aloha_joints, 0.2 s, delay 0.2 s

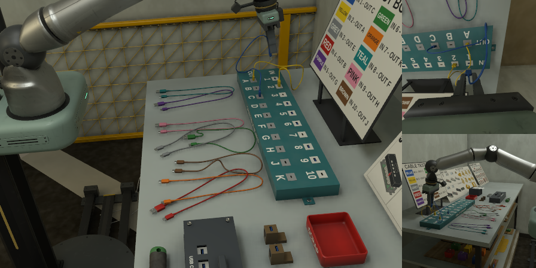R joints 5 62 50 61 -55 70 -138, 716 186 135, 17 -9 -98, 0 100 -9, 14. Torso joints 565. Camera 432 -1041 656, 3 83 -55, 100 -7 -5
[0.080, 1.075, 0.868, 1.065, -0.956, 1.227, -2.404, 0.13, 0.565]

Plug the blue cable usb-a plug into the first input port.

[0.027, 1.174, 0.846, 0.980, -1.025, 1.197, -2.392, 0.04, 0.565]
